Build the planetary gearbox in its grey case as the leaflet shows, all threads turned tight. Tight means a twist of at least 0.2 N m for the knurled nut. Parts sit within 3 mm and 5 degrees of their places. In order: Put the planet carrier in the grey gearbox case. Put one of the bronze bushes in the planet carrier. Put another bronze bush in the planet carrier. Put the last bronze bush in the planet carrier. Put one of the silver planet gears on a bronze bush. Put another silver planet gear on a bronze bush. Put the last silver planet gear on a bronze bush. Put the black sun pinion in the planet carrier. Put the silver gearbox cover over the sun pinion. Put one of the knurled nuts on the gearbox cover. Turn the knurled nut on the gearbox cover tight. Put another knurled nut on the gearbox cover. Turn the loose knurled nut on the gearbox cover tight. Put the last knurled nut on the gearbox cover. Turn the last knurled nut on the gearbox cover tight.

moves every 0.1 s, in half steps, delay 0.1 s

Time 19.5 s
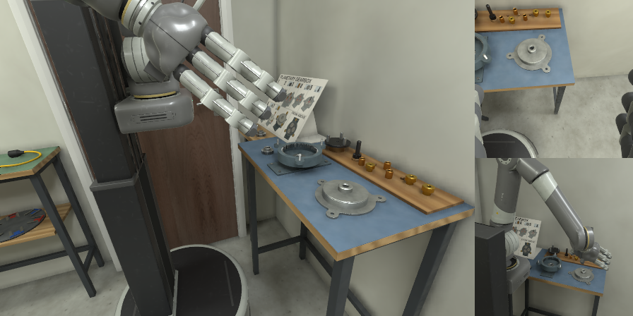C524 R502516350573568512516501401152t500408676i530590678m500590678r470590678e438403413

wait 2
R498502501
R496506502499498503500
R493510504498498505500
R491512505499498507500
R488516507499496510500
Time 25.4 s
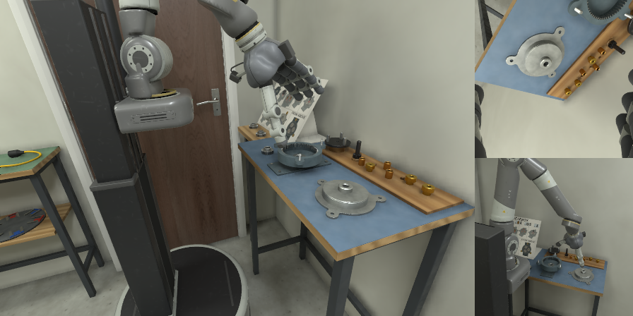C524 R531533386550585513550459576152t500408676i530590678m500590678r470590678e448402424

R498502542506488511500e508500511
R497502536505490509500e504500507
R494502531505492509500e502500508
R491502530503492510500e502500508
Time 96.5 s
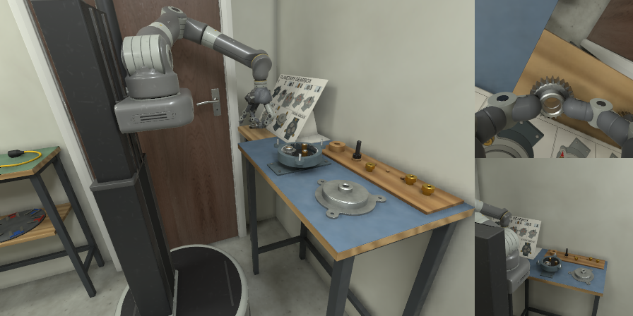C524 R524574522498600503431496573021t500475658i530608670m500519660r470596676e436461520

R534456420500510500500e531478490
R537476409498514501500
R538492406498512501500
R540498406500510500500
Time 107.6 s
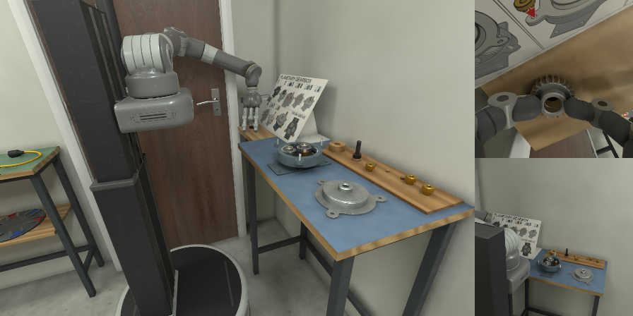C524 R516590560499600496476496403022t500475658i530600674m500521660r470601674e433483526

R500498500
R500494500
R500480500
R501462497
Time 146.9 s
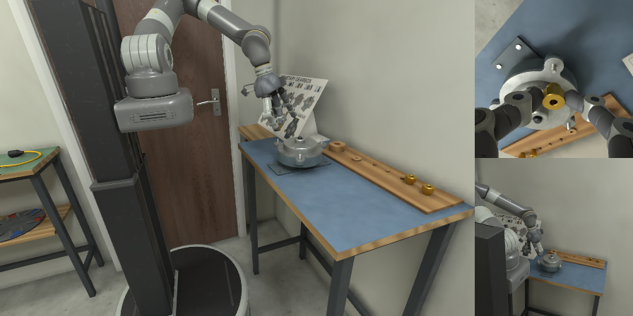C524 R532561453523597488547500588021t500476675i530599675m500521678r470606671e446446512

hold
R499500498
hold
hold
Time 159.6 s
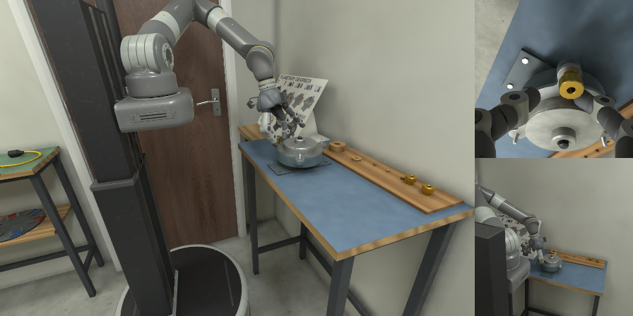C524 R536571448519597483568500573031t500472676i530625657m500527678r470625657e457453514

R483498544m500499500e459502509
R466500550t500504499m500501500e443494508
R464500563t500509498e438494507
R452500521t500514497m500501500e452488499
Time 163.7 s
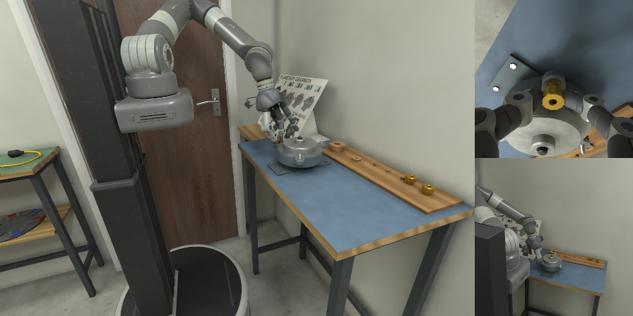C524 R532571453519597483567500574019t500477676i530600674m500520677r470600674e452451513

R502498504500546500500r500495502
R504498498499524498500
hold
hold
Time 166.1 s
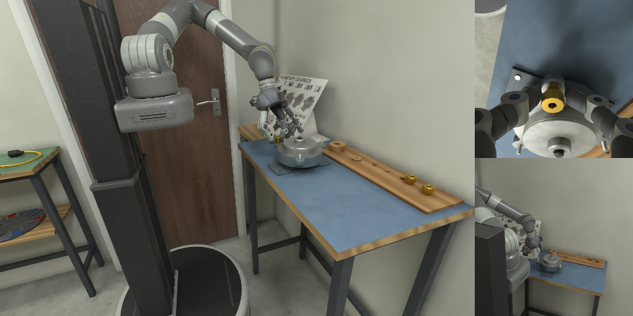C524 R532571453517597481574500567029t500472676i530612667m500525678r470608669e452451514

R500498496502440499500i500508493r500513490
R499500498499446498500t500505500i500506495m500496501r500510492e503494496
R499500498499470498500
Rt500505500m500495500
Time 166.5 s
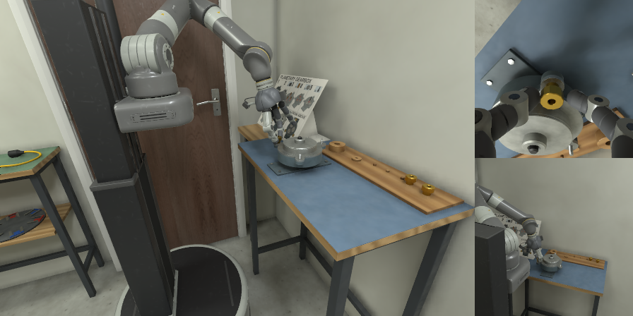C524 R532571453523597489542500591027t500474676i530624657m500524678r470623658e452450513

Rt500500499m500494500
Rt500503499m500496499
Rt500515495i500496504m500480492r500497503
Rt500526489i500493506m500465482r500493506
Rt500531485i500493506m500458475r500493506
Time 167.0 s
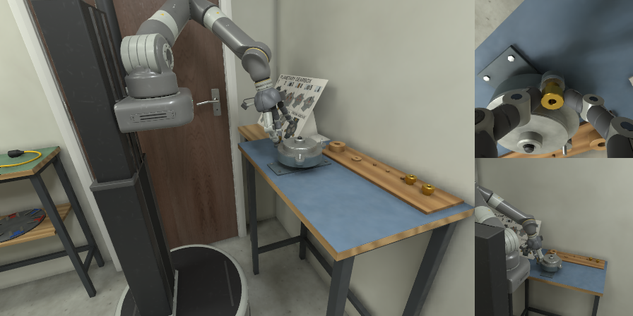C524 R532571453524597490541500591021t500476676i530623658m500520678r470623658e452450513

R501498502500506500500i500492506r500492506
R501498502500524500500t500530486i500492506m500458476r500492506
R501498502500542500500i500492506r500492506
R501498502500550500500i500492505r500492505e493512508
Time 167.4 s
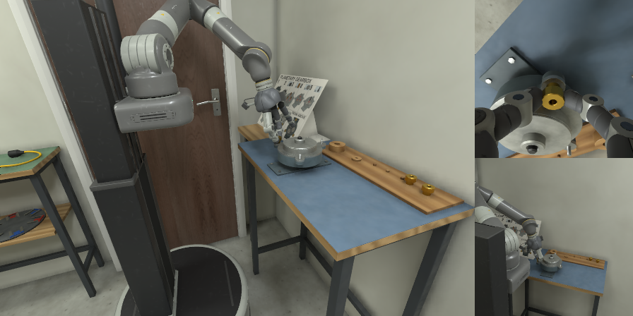C524 R532571453522597487552500585019t500477675i530613666m500519677r470613666e452450513

R501498502500552500500i500492505r500492505
R501498502500552500500i500493504r500494504
R504498500500554500500i500493504r500493504e504524511
R507498496500554500500i500494503r500496502
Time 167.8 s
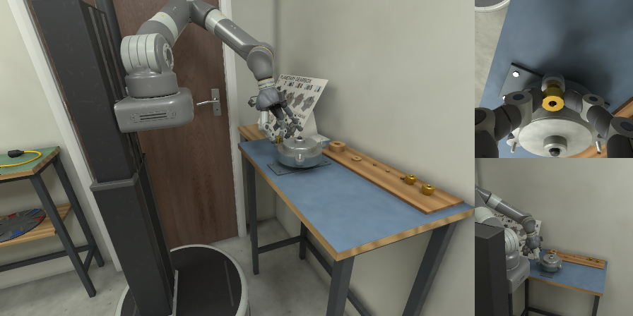C524 R532571454515597480580500560018t500477675i530604672m500519677r470605672e451454515

R506498494500546500500
R504498495500526500500i500496502r500498501
Ri500496502r500497501
hold
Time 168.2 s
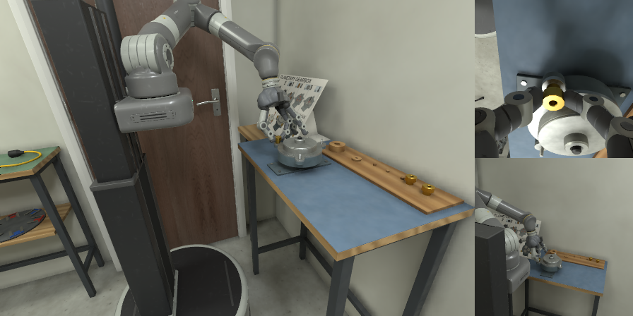C524 R532571453510597477593500537019t500477675i530598675m500519677r470600674e453456516

Rr500497501
R500500500500500500500i500498500r500496501
hold
hold
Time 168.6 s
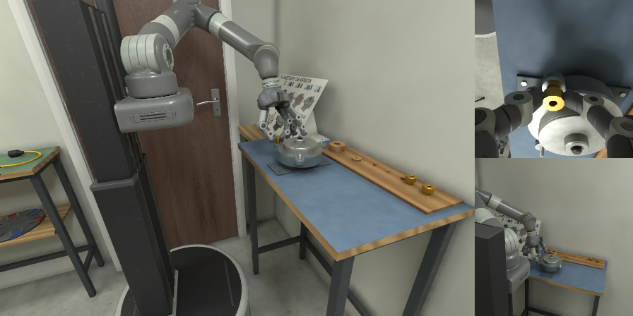C524 R532571453510597477592500538019t500477675i530594676m500519677r470594676e453456516

hold
Rt500523490m500467484
Rt500508497m500488496
Rt500499500m500501500
Rt500498500m500502500
Rt500497500m500503500
Rt500497500m500503500
Ri500502499m500503500r500502499
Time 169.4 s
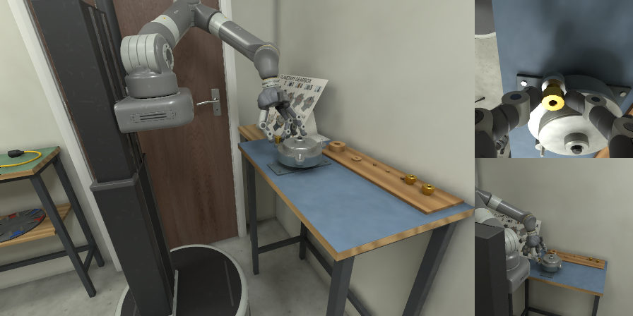C524 R532571453510597477593500537027t500473676i530594676m500523678r470594676e453456516

Ri500508496r500509496
R499496498i500515492m500502500r500519490
R501482497500502500500i500522487r500517490
R503466496t500496500i500518488m500505500r500516490
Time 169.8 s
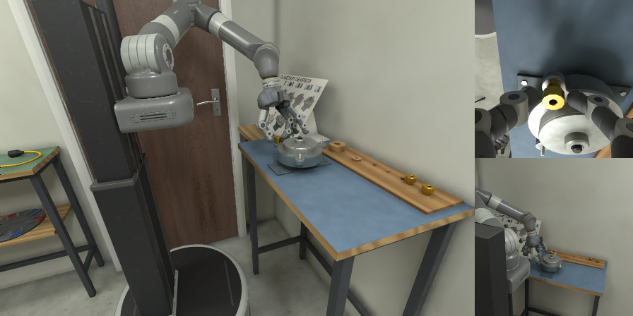C524 R532569453510597476593500537030t500472676i530610668m500526678r470610668e452456516

R510458490500498500500i500513490m500504500r500512491
R523456479499492498500i500508494r500509493
R542472464499474498500i500505496r500504496
R558490448498458496500r500503497
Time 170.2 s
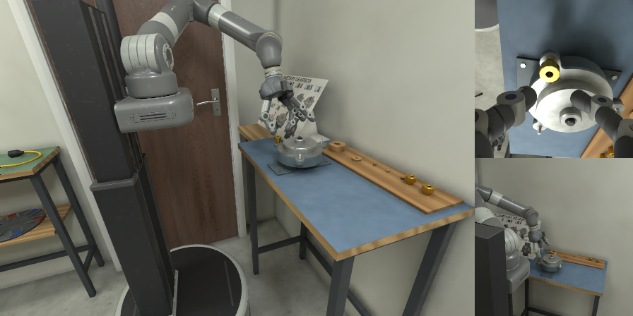C524 R538561448513597477589499546038t500468676i530625657m500529678r470620661e455451513

R570500437499452494500r500505496
R574500435499452494500i500504496
R575500432497450495500i500505496e587490455
R578500430499450494500r500504496e592492447
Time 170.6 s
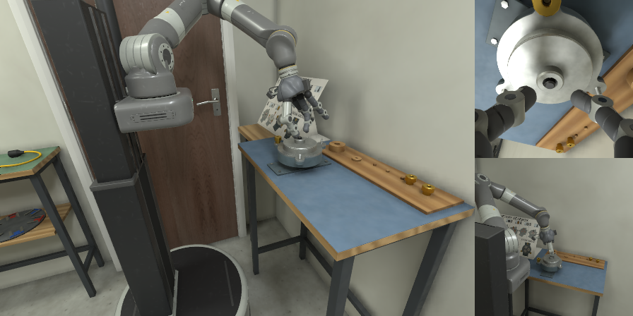C524 R554561434524596483566497575038t500468676i530622659m500530678r470622659e473448504

R580500429499450494500e594492438
R580498429499448494500i500501499r500503497e592496431
R580500429500448491500r500503497e590502426
R578500430500448491500
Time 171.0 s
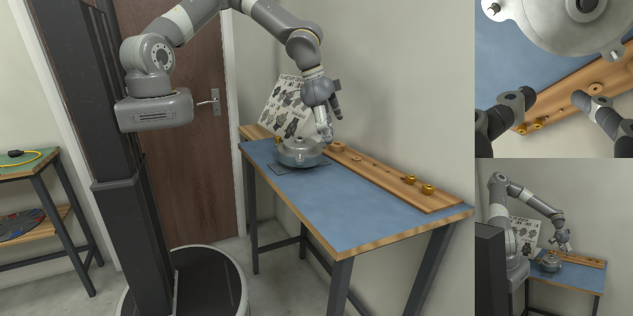C524 R572561418532594494531495595038t500468676i530625657m500530678r470621660e494447488

R578500430499448494500
R580500429499450494500
R580500429499450494500r500503497
R580500429499448494500e569534401
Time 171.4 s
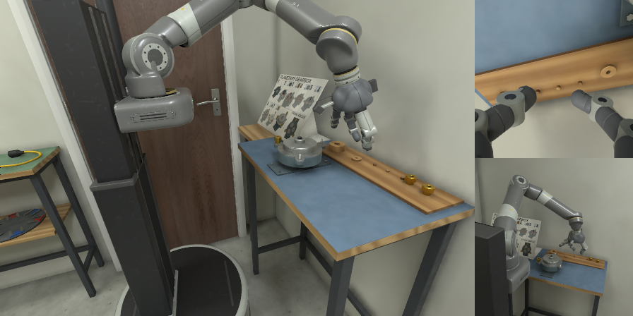C524 R590561402536593506492496600038t500468676i530625657m500530678r470620661e512451468

R580500429501450493500e564542397
R579500432501450493500r500503497
R569504442501448493500
R556508451499448494500r500503497
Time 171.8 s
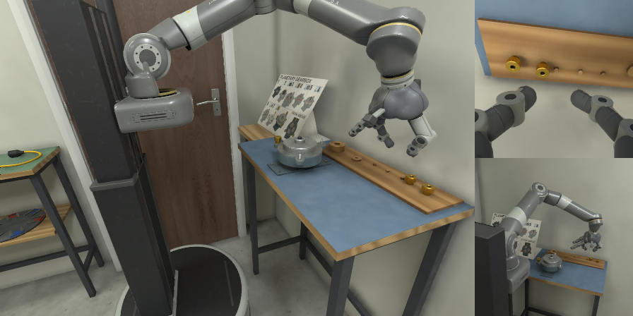C524 R606561387534592521453497588038t500468676i530625657m500530678r470619662e524461443

R549520457499460494500r500503497
R549536460500474496500r500506494
R538554470501486497500
R523566480
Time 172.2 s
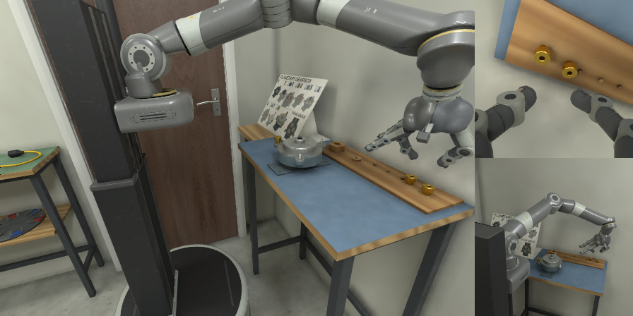C524 R616569378530591528434499575038t500468676i530625657m500530678r470618663e529473425

R511562492
R504548500
R501526502
R498508501
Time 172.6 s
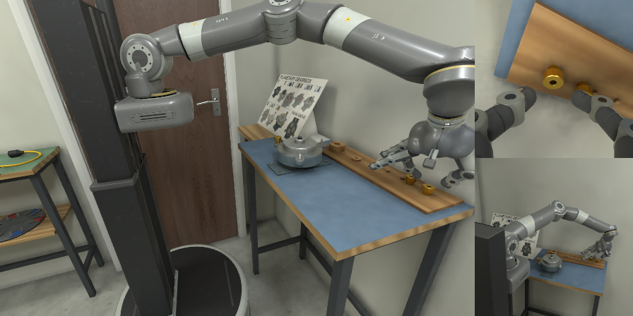C524 R618579377531591528434499575038t500468676i530625657m500530678r470619662e530481422

hold
hold
R501512502499500498500
R501524502
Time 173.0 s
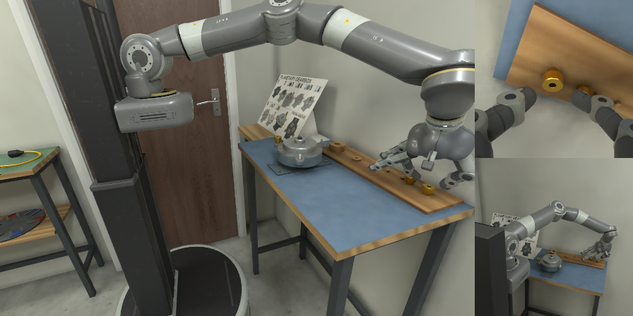C524 R618580377532591528434500575038t500468676i530625657m500530678r470619662e531481423

R498524501
R500518500500502500500
R500514500
R499512503
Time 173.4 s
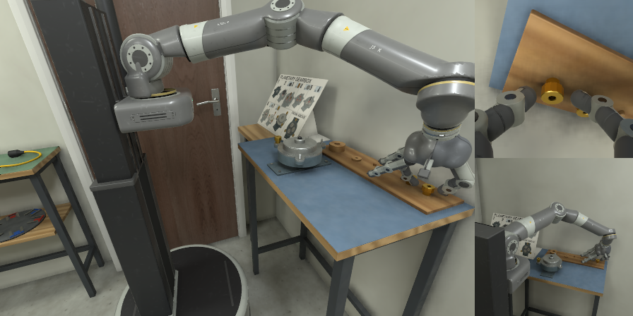C524 R618585378532591527435500576038t500468676i530625657m500530678r470619662e531484423

hold
hold
hold
Rt500509500m500492500
Rt500502500m500498500
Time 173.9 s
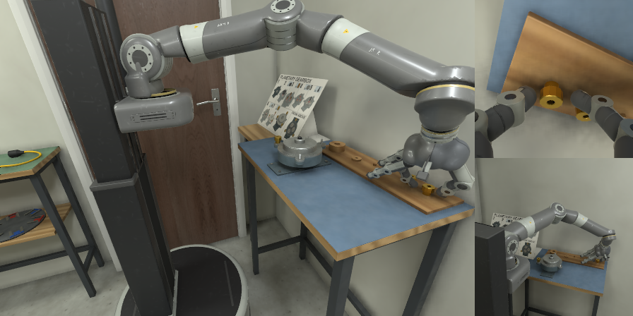C524 R618586378532591527435500576035t500469676i530625657m500528678r470619662e531484423

Rt500505499i500497502m500493499r500504496
Rt500505500i500499500m500495500r500506495
Ri500501499m500496500
Rt500504500m500496500
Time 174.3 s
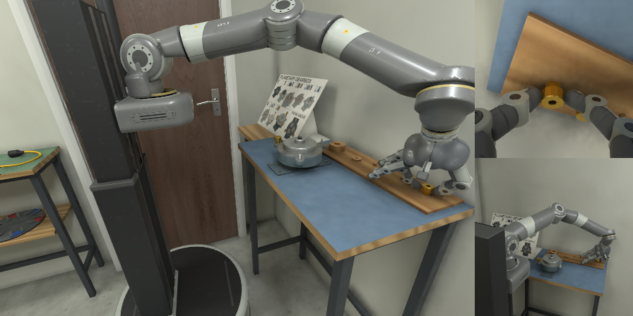C524 R618586378532591527435500576024t500475676i530624657m500522678r470622660e531484423

Rt500501499i500501500m500497499
Rt500504498i500495504m500492497r500498501
Rt500507497i500493506m500488495r500493506
Rt500508497i500493506m500488496r500493506
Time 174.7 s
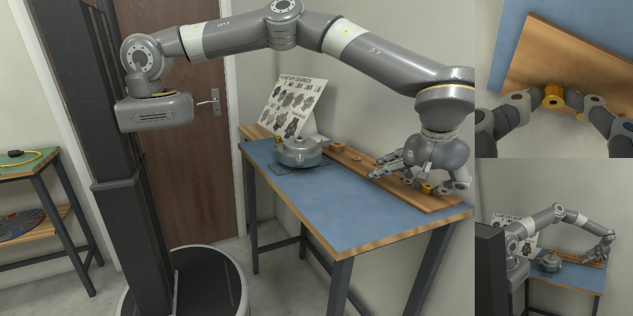C524 R618586378532591527435500576022t500475675i530621660m500521677r470621660e531484423

R500490500i500492506r500492506
R500476500i500492506r500492506
R500458500i500492506r500492506
R498440501i500492505r500492505
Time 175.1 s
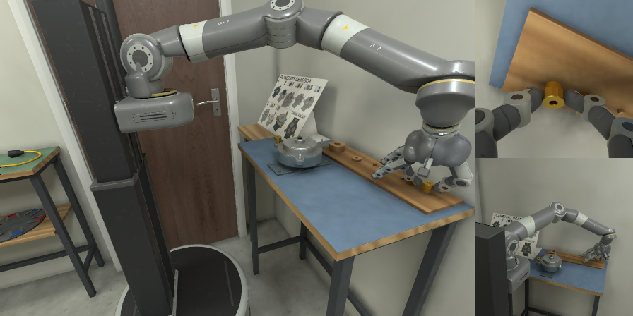C524 R618581378532591527435500576021t500476675i530612667m500521677r470612667e531481423

R491428509i500492505m500488496e489454526
R481420524i500492505
R470426541500498500500i500492504r500495503
R456440558500496500500r500493503
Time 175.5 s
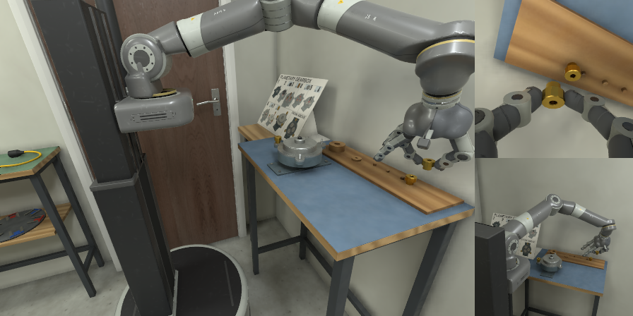C524 R614564383532591527435501576021t500476675i530602673m500520677r470605672e528468432

R447460570500496500500
R442480577501496502500i500496502r500496502
R439494581501494502500i500496502r500496502
R439500581e465464574
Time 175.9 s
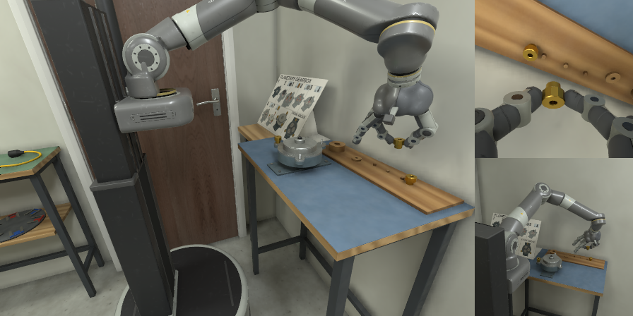C524 R601559400532590528432501574021t500476675i530596676m500520677r470598675e521455448

R439500581501496502500e462470573
R440500578499494503500
R440500578
R440500578501496502500
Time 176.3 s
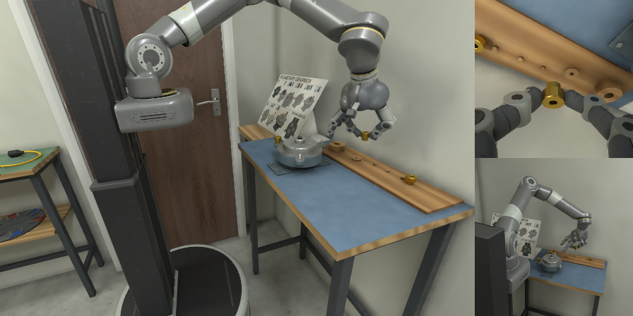C524 R588559418531591529430501572021t500476675i530595676m500520677r470595676e511448464

R439500581501494502500e451472556
R440500578e449476557
R446500573500496500500
R450500564
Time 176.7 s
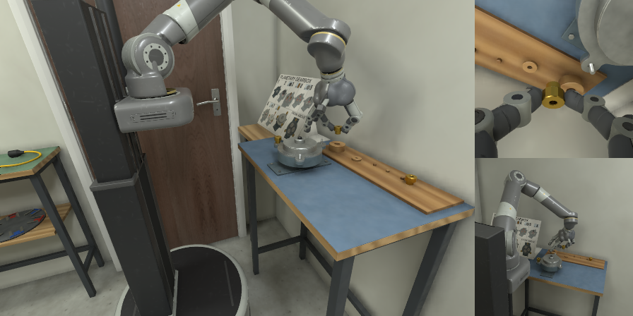C524 R575559435530590530428501569021t500476675i530595676m500520677r470595676e500442476

R462506548501498502500
R477518529501498502500
R492520514
R498510505
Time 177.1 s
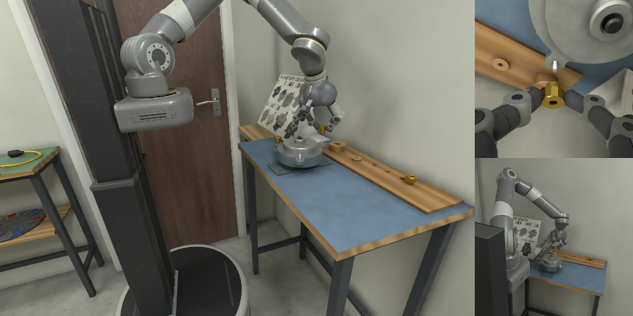C524 R570562443530591531427501569021t500476675i530595676m500520677r470595676e495440480

hold
hold
R499502498
R499506498501500502500
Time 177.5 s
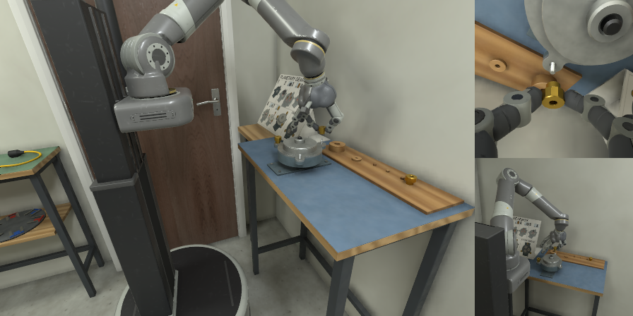C524 R569562443529591531427500568021t500476675i530595676m500520677r470595676e496441480

R499508498
R501508497501500502500
R501508497499500503500
R499510498499500503500
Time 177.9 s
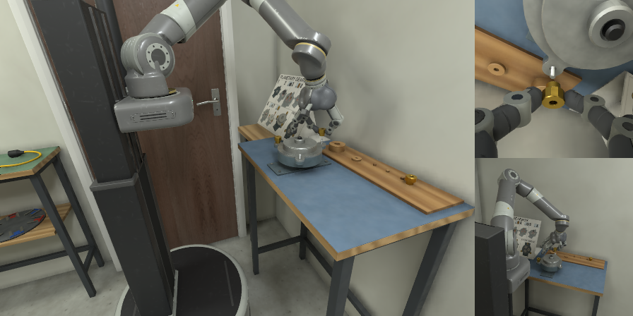C524 R569564442528591531427499569021t500476675i530595676m500520677r470595676e497442480

R500510500501500502500
R500508500
R499508498
R499510498
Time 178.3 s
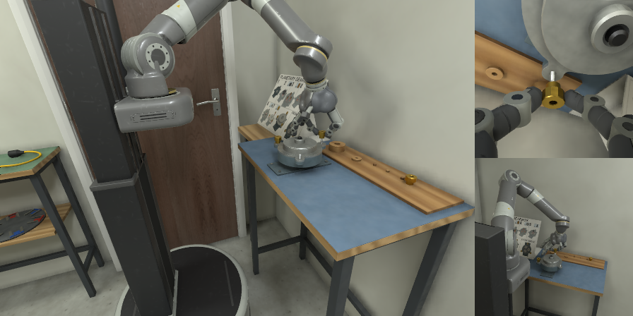C524 R569566442527591531427498569021t500476675i530595676m500520677r470595676e499443479

R500510500e506512506
R500510500
R500510500
R499510498
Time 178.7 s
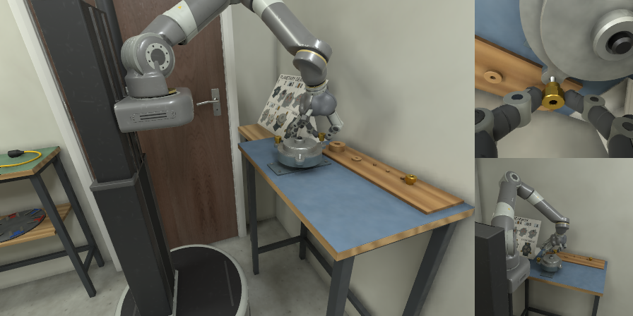C524 R569569442527591531427498569021t500476675i530595676m500520677r470595676e500445480

R497508499500508500500
R498504501500522500500
R496502502500530500500
R496502500500532500500
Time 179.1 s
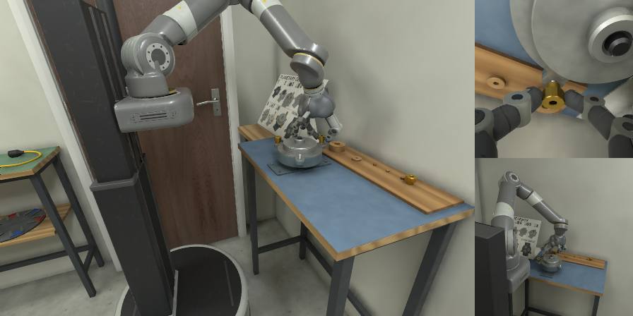C524 R570570443531591527437498578021t500476675i530595676m500520677r470595676e498445482

R496502500500526500500
hold
hold
hold
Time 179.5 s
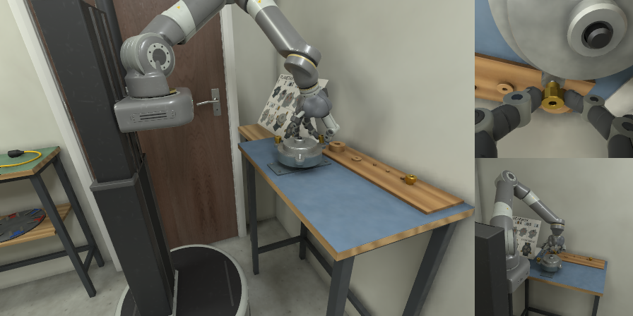C524 R570570443534591524447498585021t500476675i530595676m500520677r470595676e496444484

R500500500500500500500
hold
R499500498
hold
R500500500
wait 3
Rt500505499m500492498
Rt500502500m500498500
Rt500499500m500501500
Rt500498500m500502500
hold
hold
R496500497
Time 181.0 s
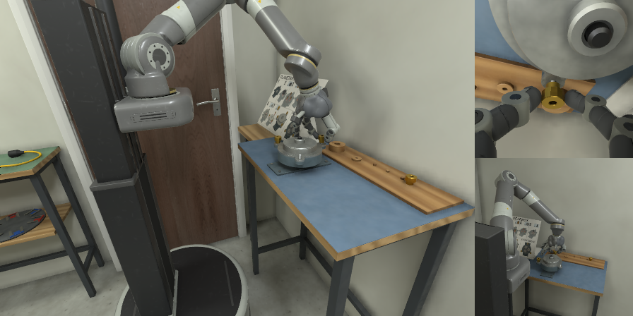C524 R570570443534591524447498585026t500473676i530595676m500522678r470595676e496444484

R484498491497502499500
R474496482
R489496472499500498500i500509496m500502500r500508496
R511500469i500517491r500517491
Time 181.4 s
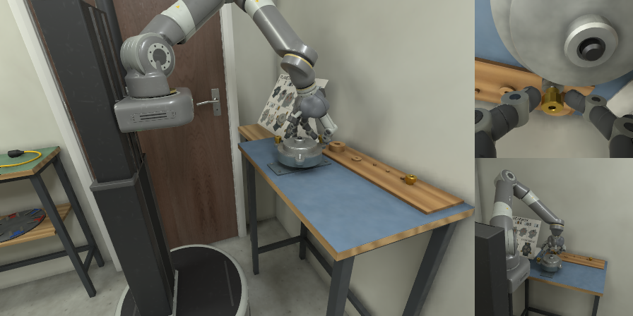C524 R566570440535591522447499585026t500473676i530595676m500523678r470595676e495443483

R527502492t500499500i500521487m500502500r500522486
R536500517i500518488r500516489
R558498523r500510492e511520508
R564502522r500505496
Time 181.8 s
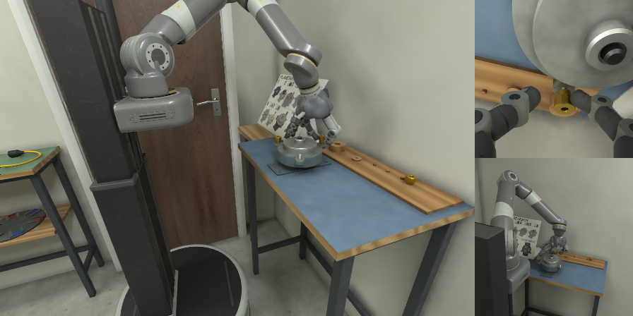C524 R571569440535591523446499584038t500473676i530619662m500534679r470617663e498445482

R517502543i500502498m500488498
R464498563i500502498m500494499r500502499
R449496537i500505496m500499500r500503498
R457500496i500503497m500501500r500502498e482490510
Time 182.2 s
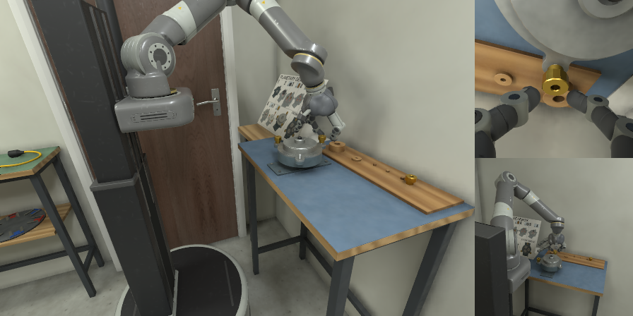C524 R572569449535591522447500585029t500472676i530619662m500524678r470622659e493443487

R446504477i500505496r500501499e484490504
R434502475t500507498i500505496r500502498
R473502458t500512497i500503497
R530502443t500514497i500502498
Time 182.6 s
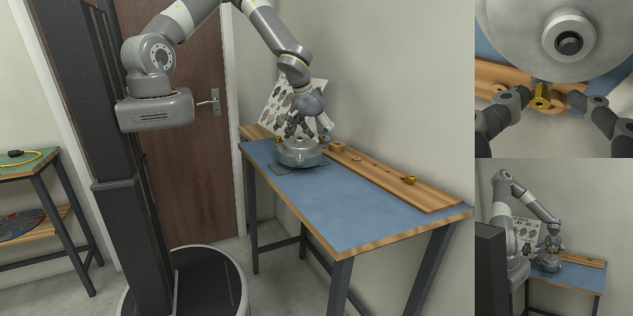C524 R562569444536591522447500585035t500466677i530623659m500525678r470622660e493442485

R551504463t500506499i500501499
R545500503t500500501i500502498e514516501
R554496520t500498501e513522507
R564502525i500501499m500491499
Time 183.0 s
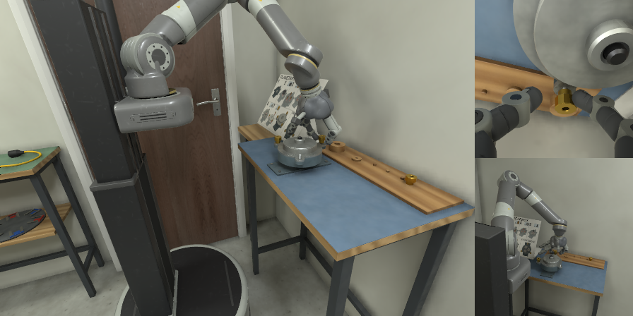C524 R571570440535591523446499584036t500474675i530624658m500534679r470622659e498446482

R519502542m500489498r500503497
R464500563t500499500m500494499
R448496538m500499500
R457500496m500501500r500504496e482488510
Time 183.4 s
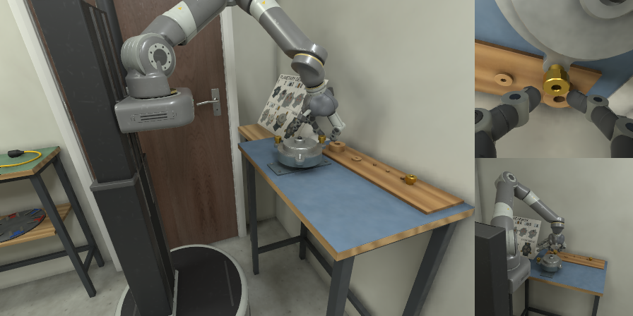C524 R572570450535591522447500585029t500472676i530625657m500524678r470622659e493444487

R446504477e485488506
R434502475t500507498m500501500
R473502458t500513497
R530502443t500514497r500503498
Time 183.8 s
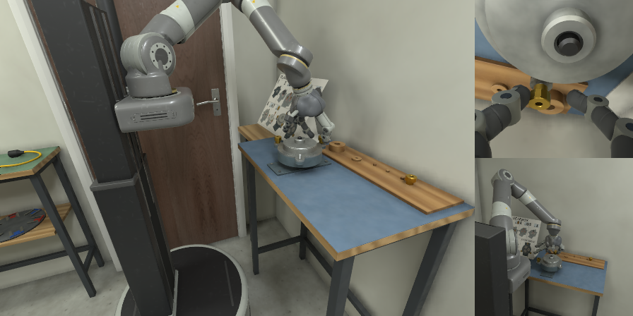C524 R562570444536591522447500585036t500466677i530625657m500525678r470622659e493442485

R551504463t500506499
R545500503t500500501e514518501
R554496520t500498501
R563500523m500491499
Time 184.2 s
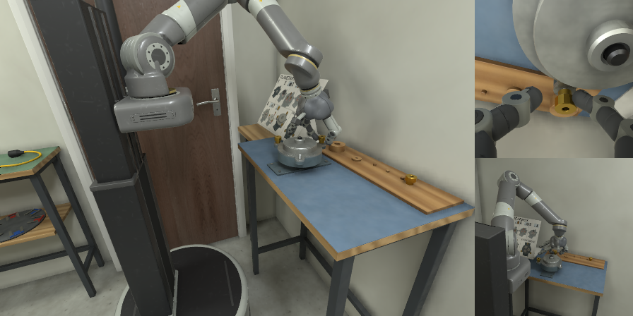C524 R571570440535591523446499584036t500474676i530625657m500534679r470624657e498446482

R519502542m500489498
R464500563t500499500m500495499
R448496538m500499500
R456500494m500501500e481490511
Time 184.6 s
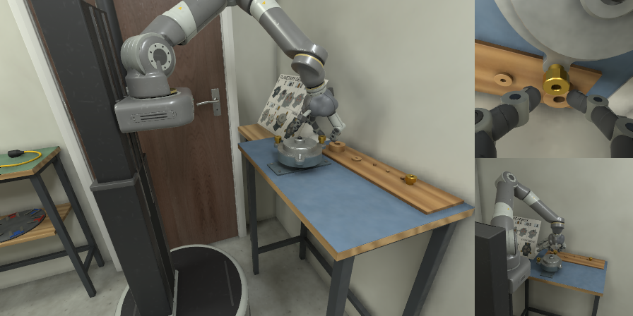C524 R572570450535591522447500585029t500472676i530625657m500524678r470624657e493444487

R446504477
R435502476t500507498m500501500
R474502460t500512497
R530502443t500514497
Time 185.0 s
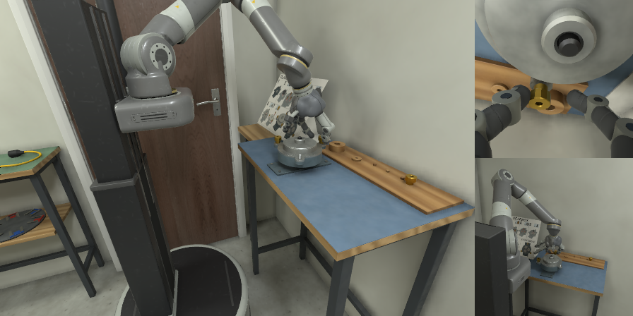C524 R563570444536591522447500585036t500466677i530625657m500525678r470625657e493442485

R551504463t500507498e537520480
R542500502t500501500e514518501
R554496520t500498501
R563502523m500491499
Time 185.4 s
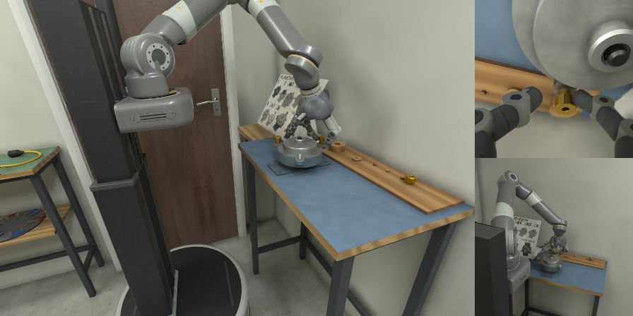C524 R571570440535591523446499584035t500475675i530624657m500534679r470625657e498446482

R519502542m500489498
R464498563m500494499
R448496538t500499500m500499500e461486528
R456500494m500501500
